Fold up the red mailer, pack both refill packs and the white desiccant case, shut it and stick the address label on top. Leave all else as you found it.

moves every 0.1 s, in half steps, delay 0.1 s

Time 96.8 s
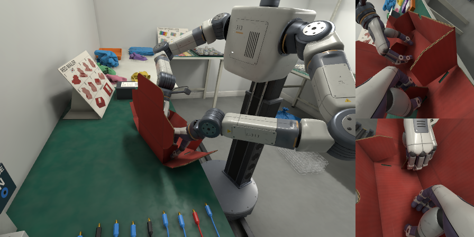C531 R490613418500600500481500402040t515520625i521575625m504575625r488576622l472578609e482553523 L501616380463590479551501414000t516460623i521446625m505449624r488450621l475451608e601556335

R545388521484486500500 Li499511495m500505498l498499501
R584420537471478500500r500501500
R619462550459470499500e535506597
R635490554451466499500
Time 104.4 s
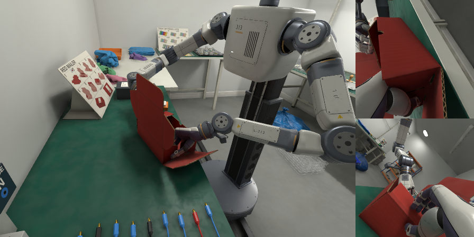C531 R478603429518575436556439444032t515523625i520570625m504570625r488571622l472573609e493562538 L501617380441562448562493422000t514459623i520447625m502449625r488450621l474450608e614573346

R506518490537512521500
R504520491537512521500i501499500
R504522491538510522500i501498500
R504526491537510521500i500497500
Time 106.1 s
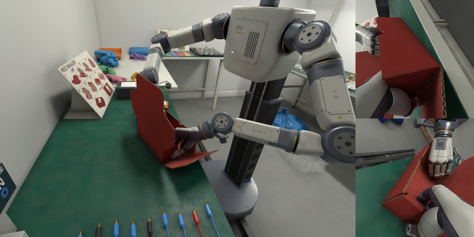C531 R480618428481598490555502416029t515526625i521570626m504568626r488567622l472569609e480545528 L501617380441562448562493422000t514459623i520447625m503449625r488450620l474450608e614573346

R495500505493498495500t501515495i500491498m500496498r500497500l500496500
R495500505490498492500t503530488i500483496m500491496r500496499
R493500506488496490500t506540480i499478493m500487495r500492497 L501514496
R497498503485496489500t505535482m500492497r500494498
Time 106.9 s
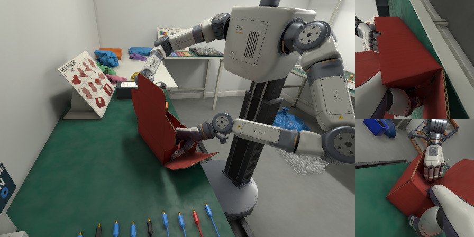C531 R478617430493596473557482420003t515542621i522560624m504561624r488562621l472563610e484550535 L501617379441562448562493422000t514459623i520447625m503449625r488451619l473450608e615573346

R497500503493498495500m501488495r501495498l501496499
R498502498505502503500i498480491
R499506496519506512500e479468480
R500508492531510522500
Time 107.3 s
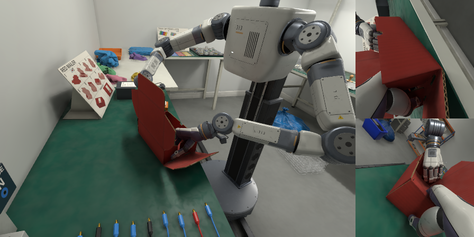C531 R479618430491597477557486419003t516542621i520560624m505560624r488561621l473562609e483549534 L501617380441562448562493422000t514459623i520447625m502449625r488450619l473450608e614573346

R500506492536510525500
R498504492529510520500
R497506497517506511500
R496506499
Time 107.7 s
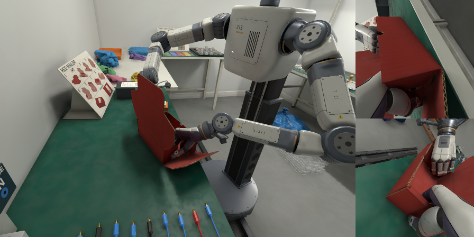C531 R479618430479598495554507416004t516541622i519559624m505559623r488559620l473560609e479543528 L501617380441562448562493422000t514459623i520447625m502449625r488450619l473450608e614573346

Lm503514491r500503499
hold
R494506499499500504500t503524489i500486495m500492497r500498500
R494504499493502514500t501508497i500495499m500497499r500499500
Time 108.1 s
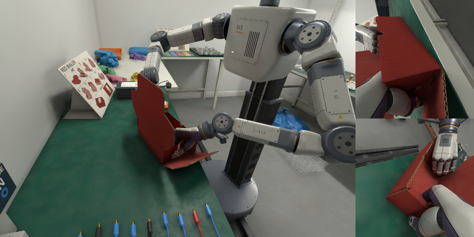C531 R479618430478597496553509416004t516540622i519559624m505559623r488559620l473560609e479542527 L501617379441562448562493422000t514459623i520447625m505449625r487450620l473450608e614573346

R492502500485502526500t500501500i500499500m500499500r500500499
R492502500476500532500t500501500i500499500m500499500r500500499
R494502499474498532500i500499499m500499499r500499500
R494502499475498534500t500502499r500499500
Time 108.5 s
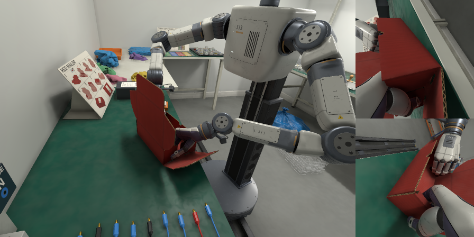C531 R478618429463592486552508415007t516538623i519560624m505560624r488560620l473560609e480543531 L501617379441562448562493422000t514459624i520447625m505449625r488450620l473450608e614573346

R493502495475500536500
R493504495477500534500t499497501i501503501m499503501r499502501l499501500
R495506497478500531500t500504499i501500500m499501501
R495510497482500529500t501512496i501495499m499499500r500500501
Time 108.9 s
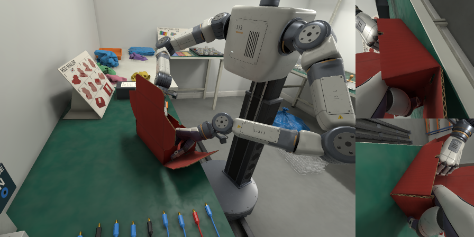C531 R476618428442576471551506414010t516537623i520562624m504562624r487562621l473560609e488553539 L501617379441562448562493422000t514459624i520447625m505449625r488450620l473450608e614573346

R498516498485500524500t502519493i500491497m500495499r500498500
R498524500491500516500t500517494m500496499
R498534502494498510500t499515494i500494498r500498499
R498540502t499512495i500497499m500499499
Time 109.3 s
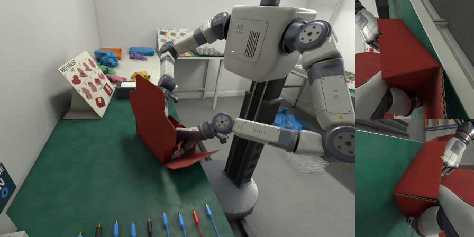C531 R476617427436570468549505413007t518538623i521559624m504560624r487560621l472561609e491558541 L501617379441562448562493422000t515459624i520447625m505449625r488450620l473450608e614573347

R497544503t499509497i500498500r500499500
R497546503t499508497i500499500m500501500r500501500
Rt499508498i500500501
Rt500507498m500501501
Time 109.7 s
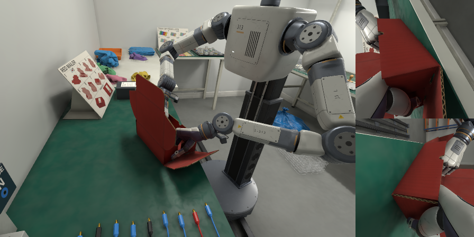C531 R476618427437571468550505413008t516536624i521559624m504560624r487560621l472561609e490557540 L502617379441562447562493422000t514459624i520447625m505449625r488450620l473450608e614573347

hold
Rt500506498i500501499
Rt500504499i500502500m500501500r500501501
Rt500503499
Rt500502500i500502501 Lt502481492i500511495m500508496r501502499
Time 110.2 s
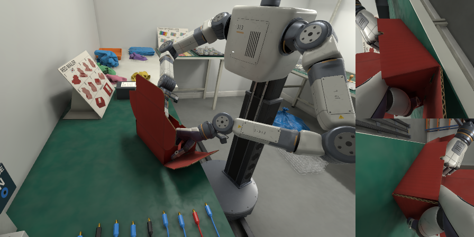C531 R476618427437571469550506414011t515535624i521561625m504561624r487562622l472561609e490556540 L502617379441562447562493422000t514459624i520447625m505449625r488450620l473450608e614573346

Rt500499500i500502500m500502500r500502500l500503500 Lt500501500i500501500m500501500r500501500
Rt500496500i500503500r500503500l500505500 Lt500502500i500498500m500498500r500498500l500498500
Rt500495500m500502501l500505500 Lt500503500i500495500m500496500r499495500l500495500
Rt500495501 Lt500509500i500489500m500486501r499487501l499486501
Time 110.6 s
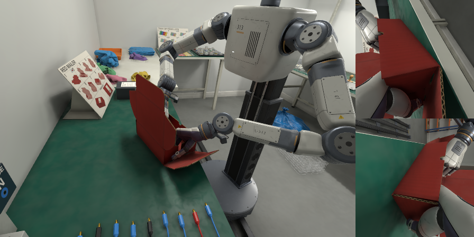C531 R476618427437571468550506414016t515532624i521563625m504563625r487564622l472564609e490556540 L502617379441562448562493422001t514463624i521446625m506447625r488449620l473449608e614573347

Lt501516500i500484500m500483500r500482501l499482501
Rt500498500i500501501 Lt501517500i500488501m499487500l500487501
Lt501513499i500494500r501492501l501491500
Lt501508499m499498500
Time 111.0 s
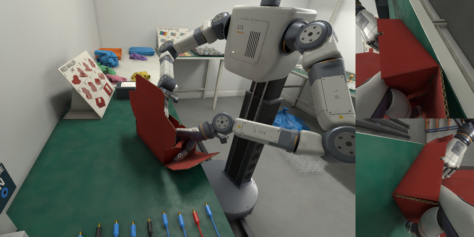C531 R476618427437571468551506414021t515528624i521563625m504564625r487565622l472566609e490557540 L502618379442562448562493422035t515480624i521430626m505430625r487430621l472430610e614573346

hold
Rt500501500 Lt501502500
Ri501502500 Lt501500501
L497508497t500499501
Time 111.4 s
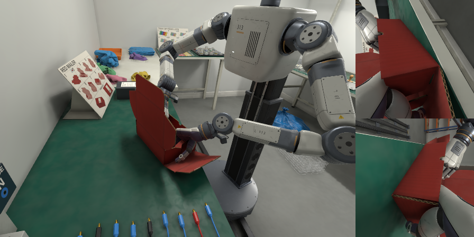C531 R476618427437571468551506414021t515528624i521563625m504564625r487565622l472566609e490557540 L502618379442562448562493422038t515483623i521430625m504429625r488429622l472428609e614573346

Rt500501500 L495504497t500498501
L500488498500500500500t500497501
Rt500501500i501502501 L505466503504502499500t500497501
L513442501515506493500t500497501e498444453
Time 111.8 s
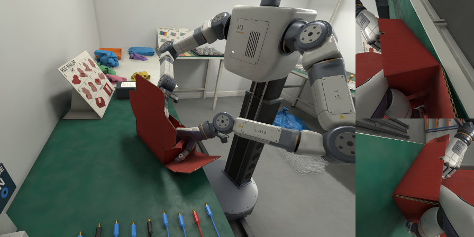C531 R476618427437571468550505414020t515529624i521564625m504564625r487565622l472566609e490557540 L503615379442563448562493422035t515480625i521430625m504429625r488429622l472428609e615571345

Ri500503501 L520432498531510481500t500497500e493408432
R491540506 L525428492543514472500
R491528504495496505500 L528436486545514472500
R488514503496492499500 L530442479543512472500
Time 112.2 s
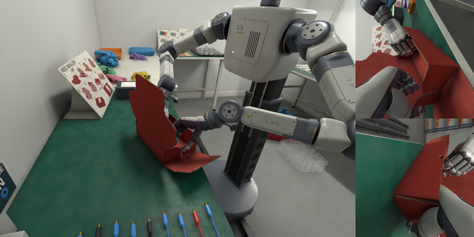C531 R476618427438571468551505414020t515529624i521563625m504564625r487565622l472566609e490557540 L508603380447578466556502417033t515477625i521430625m504429625r488429622l473428609e614558335

R487500499495488497500i501503501 L531448473542512475500
R488480501498490490500 L533456462538510479500e535436480
R493458504505492478500i501503501 L537470443534508486500e552466495
R499444506512492471500e447378475 L541482427528506490500e559492506
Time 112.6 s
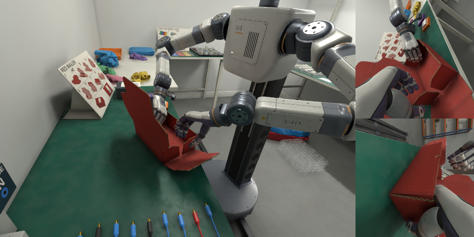C531 R475615427447577465556501417023t515529625i521567626m504565626r487565622l472566609e484546539 L515594373459591494551517416033t515477625i521430625m504429625r488429622l473428609e621540328

R504438507515494466500i500499500e450366466 L546488420525504492500e555498510
R504438507517500464500i500498499e464382467 L546488420525504492500
R504440507520506459500t500502500i500497499m500499499e482424481 L545490423525504492500
R508442507522508458500 L543492423525506492500
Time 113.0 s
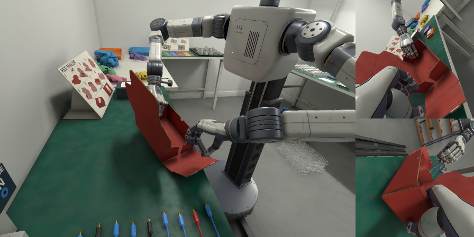C531 R477603429467591473556496417023t515528625i522566626m504565626r487565622l472566609e477524534 L524591359464593510550528418033t515477625i521430625m504429625r488429622l473428609e631538329

R513458493516520462500i499498499m500498499 L540512432523504493500
R519478475512538469500t500503499 L536538439521504493500
R524498462511550475500e489496457 L527558455520504496500
R525504456510556479500t501504499i500498500e493526467 L509558477515502501500
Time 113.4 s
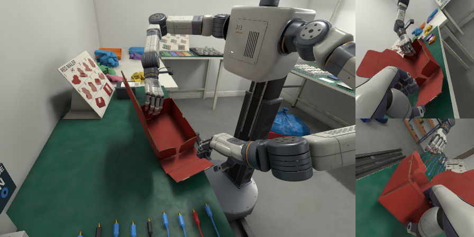C531 R480598427483597485541493409022t514528625i521565625m504565625r487565622l472566609e476521531 L531595348468592523549537421033t515477625i521430625m504429625r488429622l473428609e633539330

R523510456508560480500e499560469 L497552503510502506500
R523512454508568480500t501504499 L491536514504500507500
R524512450508572480500r500499499 L494516511
R521538456506562482500t501505499i500501500
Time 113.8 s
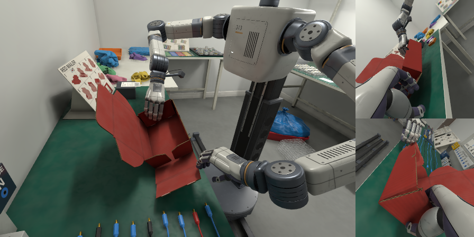C531 R485600419493600497501497400021t514528625i521563625m504565625r487566622l472567609e475529524 L531603348465589529547544423033t515477625i521430625m504429625r488429622l473428609e630545332

R516574468504544489500
R507594486503524493500m500498499
R503590495t501505499e515552482
R500576500e512536489
